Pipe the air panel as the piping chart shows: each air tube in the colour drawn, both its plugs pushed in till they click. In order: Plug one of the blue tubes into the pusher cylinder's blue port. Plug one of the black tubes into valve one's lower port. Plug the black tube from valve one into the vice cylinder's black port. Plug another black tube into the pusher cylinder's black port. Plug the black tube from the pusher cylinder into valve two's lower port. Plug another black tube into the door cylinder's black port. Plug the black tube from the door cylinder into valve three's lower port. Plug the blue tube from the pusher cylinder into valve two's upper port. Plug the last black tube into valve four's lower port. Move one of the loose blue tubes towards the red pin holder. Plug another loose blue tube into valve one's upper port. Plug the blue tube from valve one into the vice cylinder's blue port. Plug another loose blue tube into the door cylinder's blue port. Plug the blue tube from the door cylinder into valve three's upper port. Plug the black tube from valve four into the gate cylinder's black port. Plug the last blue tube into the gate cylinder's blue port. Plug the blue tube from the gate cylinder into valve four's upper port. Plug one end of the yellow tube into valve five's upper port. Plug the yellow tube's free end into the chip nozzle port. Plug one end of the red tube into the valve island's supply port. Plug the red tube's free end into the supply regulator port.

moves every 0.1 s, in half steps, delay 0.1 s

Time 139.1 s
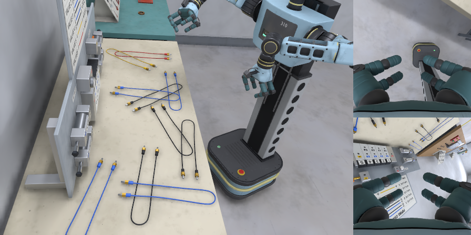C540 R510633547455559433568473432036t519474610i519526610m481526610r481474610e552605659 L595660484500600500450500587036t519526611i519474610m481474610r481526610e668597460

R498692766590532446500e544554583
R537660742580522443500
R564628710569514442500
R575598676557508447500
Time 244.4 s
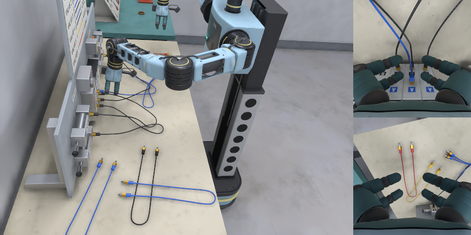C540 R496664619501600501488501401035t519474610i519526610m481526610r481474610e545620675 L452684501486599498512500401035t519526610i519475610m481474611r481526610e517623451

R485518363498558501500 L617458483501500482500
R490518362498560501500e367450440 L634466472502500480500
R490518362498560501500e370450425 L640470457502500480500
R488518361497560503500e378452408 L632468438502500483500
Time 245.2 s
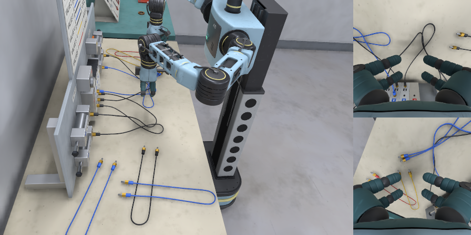C540 R490671572501600502426502433035t519474610i519526610m481526610r481474610e503606646 L492671482499600500512500401036t519526611i519474610m481474611r481526610e546619427

R484518364497560503500 L601464393
R484518364497560503500e449494372 L600464391
R482518366497558503500 L598466396
R482518366497558503500 L589470406
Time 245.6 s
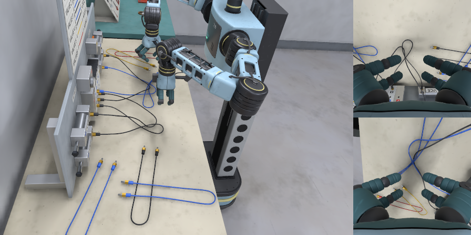C540 R487674549501600502407502463035t519474610i519526610m481526610r481474610e493605623 L509665463499600500512500401036t519526611i519474610m481474611r481526610e573619422

R482518369497558503500 L577474420
R485518382497552503500 L558480441
R486514399497544503500 L540486460e550510511
R490510426497532503500e505508427 L521492481e522510505
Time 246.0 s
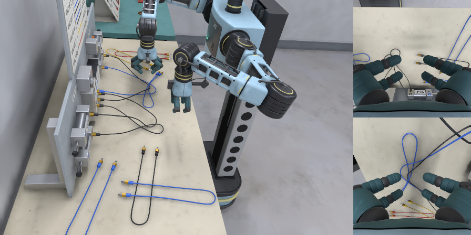C540 R484677527502600502400502494035t519474610i519526610m481526610r481474610e491609602 L520662452500600500512500401036t519526611i519474610m481474611r481526610e590621424

R494506451497522503500
R497502474497512503500
R500500490497506503500 L503498503
hold
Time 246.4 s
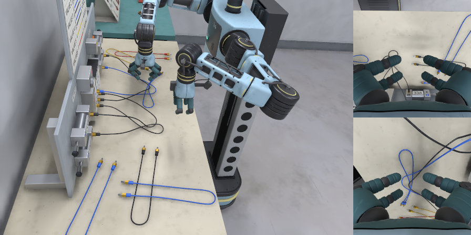C540 R483678520501600501400501504035t519474610i519526610m481526610r481474610e491609595 L521661451501600500512500401036t519526611i519474610m481474611r481526610e591622424

hold
hold
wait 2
R501500504
R499500506 L501498504
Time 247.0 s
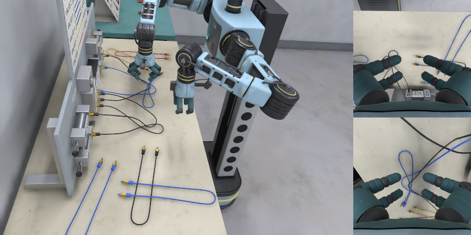C540 R483678520500600500400500504035t519474610i519526610m481526610r481474610e491609595 L521661450501600500512500401036t519526611i519474610m481474611r481526610e591622424

hold
hold
hold
hold
B500502500
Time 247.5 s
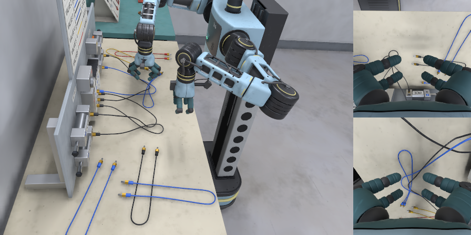C540 R483678521500600500400500504035t519474610i519526610m481526610r481474610e491609596 L521661451501600500512500401036t519526611i519474610m481474611r481526610e591622424

B500508500
B500516500
B500525500
B501533500
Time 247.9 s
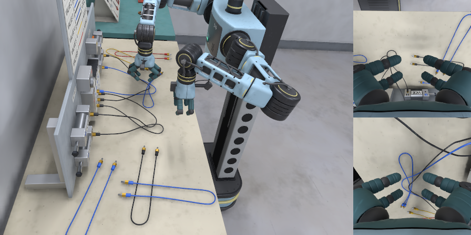C540 R483678516500600500400500504035t519474610i519526610m481526610r481474610e492609590 L522661446501600499512499401036t519526611i519474610m481474611r481526610e591622418

B501541500
B501548500
B501553500
B501557500
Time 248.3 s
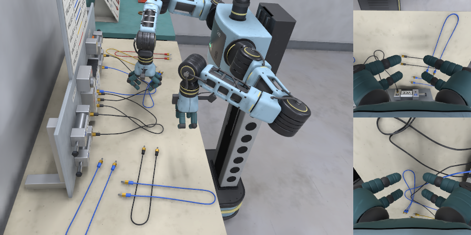C540 R485678499500600500400500504035t519474610i519526610m481526610r481474610e493609576 L523661429501600500512500401036t519526611i519474610m481474611r481526610e593622405

B501561500
B501563499
B501563499
B501562500
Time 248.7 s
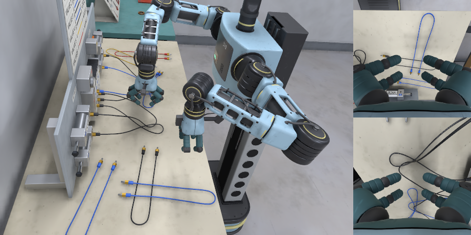C540 R488678470500600500400500504035t519474610i519526610m481526610r481474610e497609545 L526661400501600500512500401036t519526611i519474610m481474611r481526610e596622374

B501560500
B501557500
B501553500
B501547500
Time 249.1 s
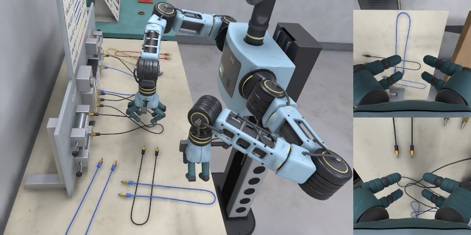C540 R491678447500600500400500504035t519474610i519526610m481526610r481474610e499609522 L529661377501600500512500401036t519526611i519474610m481474611r481526610e598622350

B501540500
B501533500
B500525500
B500516500
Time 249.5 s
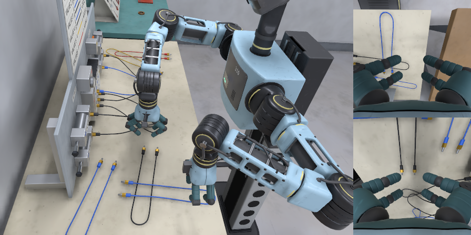C540 R492678432500600500400500504035t519474610i519526610m481526610r481474610e501609508 L530661362501600500512500401036t519526611i519474610m481474611r481526610e600622336

B500507500
hold
hold
hold
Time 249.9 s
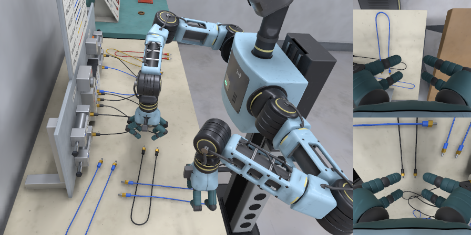C540 R492678431500600500400500504035t519474610i519526610m481526610r481474610e501609506 L531661361501600500512500401036t519526611i519474610m481474611r481526610e600622334

hold
hold
hold
hold
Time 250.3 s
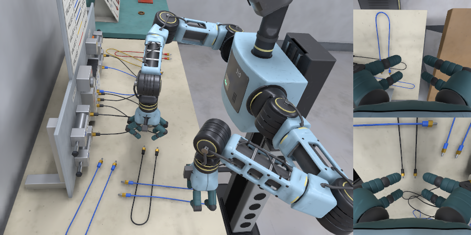C540 R492678431500600500400500504035t519474610i519526610m481526610r481474610e501609506 L531661361501600500512500401036t519526611i519474610m481474611r481526610e600622334

hold
hold
hold
R501508502
R500522503
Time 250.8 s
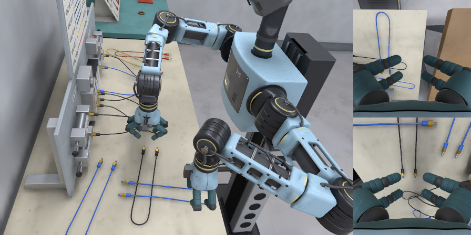C540 R492678431500600500400500504035t519474610i519526610m481526610r481474610e501609506 L531661361501600500512500401036t519526611i519474610m481474611r481526610e600622334

R496544501
R494564499
R493578498
R493582501
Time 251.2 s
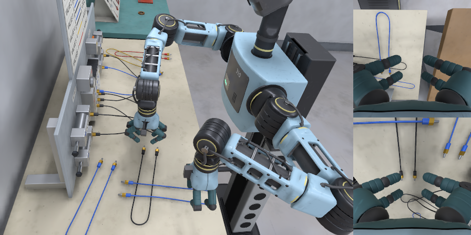C540 R491686431501600501400501504035t519474610i519526610m481526610r481474610e501614504 L531661361501600500512500401036t519526611i519474610m481474611r481526610e600622334

R496566501498498501500
R497546503
R498522501
hold
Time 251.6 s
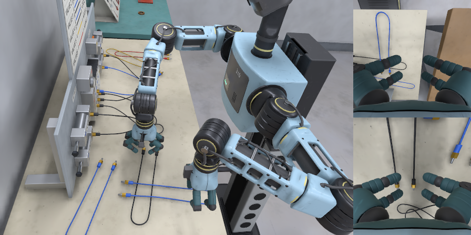C540 R490697430501600500400501503035t519474610i519526610m481526610r481474610e501620503 L531661361501600500512500401036t519526611i519474610m481474611r481526610e600622334

R501502502
Re501496494
hold
hold
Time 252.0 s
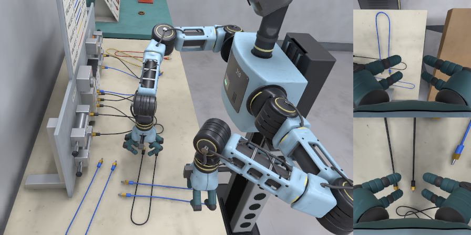C540 R490698430500600500400500503035t519474610i519526610m481526610r481474610e501619502 L531661361501600500512500401036t519526611i519474610m481474611r481526610e600621334

hold
R501520502498502501500t500504499i500496499m500496499r500504499
R498544501
R497562503498504501500
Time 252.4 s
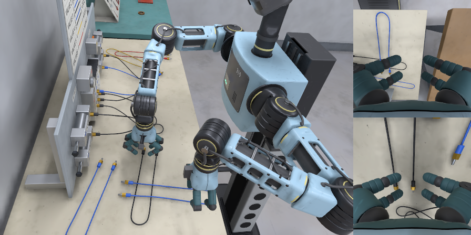C540 R490700430500600500400500504032t519476610i519524610m481524610r481476610e501621502 L531661361501600500512500401036t519526611i519474610m481474611r481526610e600621334

R497564503t500505500i500495500m500494500r500505500
R500550503t500505500i500495500m500495500r500505500
R501534502t500505500i500495500m500495500r500505500
R501516502t500505500i500495500m500495500r500505500
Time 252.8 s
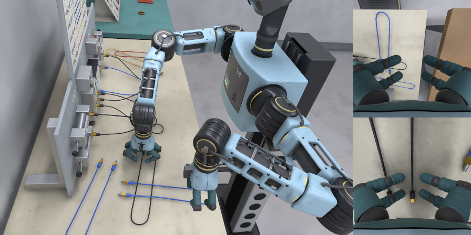C540 R489709430500600500400500506022t519481609i519520609m481519610r481480609e501626501 L531661361501600500512500401036t519526611i519474610m481474611r481526610e600621334

Rt500505500i500495500m500495500r500505500
Rt500505500i500495500m500495500r500505500
Rt500505500i500495500m500495500r500505500
Rt500505500i500495500m500495500r500505500
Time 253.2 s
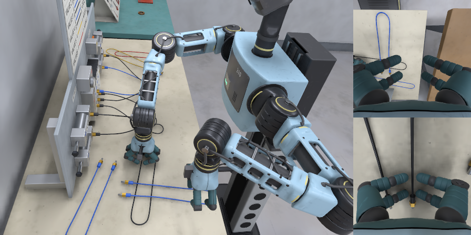C540 R489711430500600500400500505009t519488609i519513609m481513609r481487609e502627500 L531661361501600500512500401036t519526611i519474610m481474611r481526610e600621334

Rt500505500i500495500m500495500r500505500
Rt500505500i500495500m500496500r500504500
Rt500505501i500495501m500496501r500504501
Rt500505500i500495500m500496500r500504500
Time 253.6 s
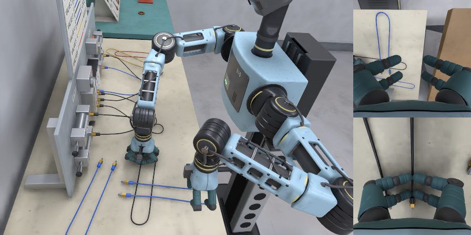C540 R489711430500600499400500505000t519494609i519508609m481508609r481492609e501627500 L531661361501600500512500401036t519526611i519474610m481474611r481526610e600621334

R501500502t500505500i500495500m500495500r500505500
R501494502t500502499i500498499m500498499r500501499
R501480502t500507494i500489492m500490492r500510492e499484498
R501450502t500513487i500481481m500482482r500518482e497466505
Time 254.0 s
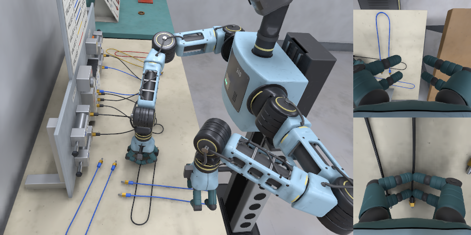C540 R489711430500600499400500505000t519495611i519508611m481507610r481492610e501626501 L531661361501600500512500401036t519526611i519474610m481474611r481526610e600621334

R504418505t500516483i500477475m500478476r500522476
R503388513500496500500m500480478r500521478
R500374528502488499500t500515485i500478477r500520479
R495386561504470499500
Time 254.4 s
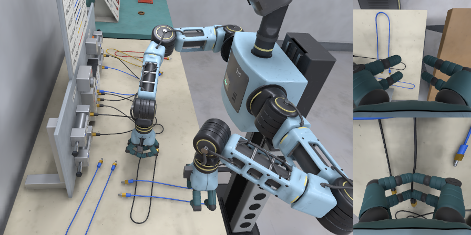C540 R489696431499600499400499504000t519496609i519507609m481505608r481495608e500617505 L531661361501600500512500401036t519526611i519474610m481474611r481526610e600622334

R491414594506452501500e498446587
R490448621506438501500e501462607
R488472635507430499500e509474616
R489486640507428499500e515488618
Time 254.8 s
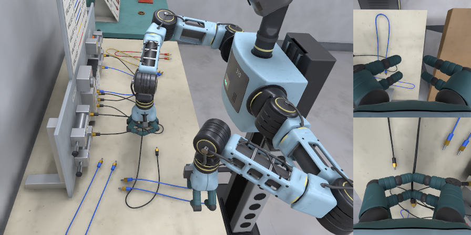C540 R487682446498600501403498476000t519496609i519507609m481505608r481495608e500609523 L531661361501600500512500401036t519526611i519474610m481474611r481526610e600622334

R487494641508428501500e525490621
R489494642507428502500
R489496642507426502500
R489496642507426502500
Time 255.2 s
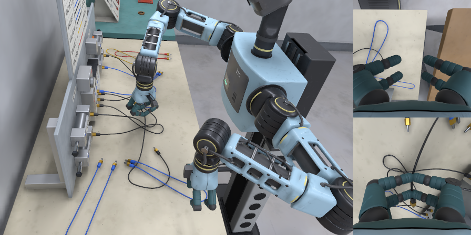C540 R485681470496600503422498438000t519496609i519507609m481505608r481495608e506608544 L531661361501600500512500401036t519526611i519474610m481474611r481526610e600622334

R489496642507426502500
R489494642505428503500e578508610
R489494642505428503500e588514606
R487494641504428505500e596518597
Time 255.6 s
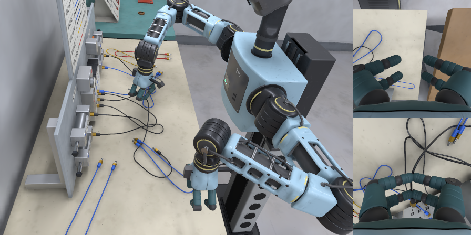C540 R482680494492600502456499410000t519496609i519507609m481505608r481495608e518610564 L531661361501600500512500401036t519526611i519474610m481474611r481526610e600622334

R485500641504428505500e600524586
R470514632504432505500
R449532615504438505500
R420556577503456503500
